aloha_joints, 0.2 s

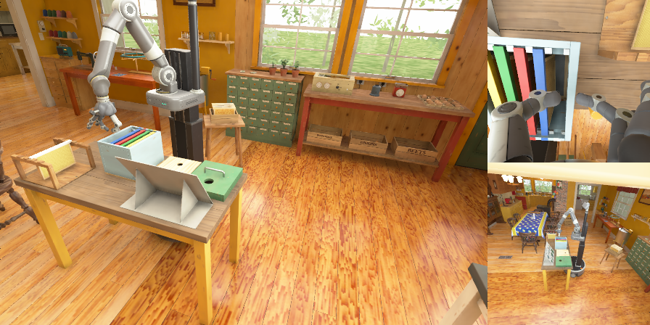R joints 15 22 8 130 -15 32 68, 454 -54 237, 0 0 -100, 21 -98 0, 24, tips 0 -25 158, 30 124 157, 0 22 160, -30 124 157. Torso joints 863. Base. Camera 1236 1311 844, -75 -44 -49, -53 85 4
[0.262, 0.391, 0.138, 2.276, -0.257, 0.560, 1.185, 0.16, 0.000, -0.025, 0.158, 0.030, 0.124, 0.157, 0.000, 0.022, 0.160, -0.030, 0.124, 0.157, 0.863, 0.000, 0.000, 0.000]

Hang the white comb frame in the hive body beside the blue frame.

[0.314, 0.465, 0.126, 2.142, -0.273, 0.629, 1.091, 0.16, 0.000, -0.025, 0.158, 0.030, 0.124, 0.157, 0.000, 0.022, 0.160, -0.030, 0.124, 0.158, 0.863, 0.000, 0.000, 0.000]
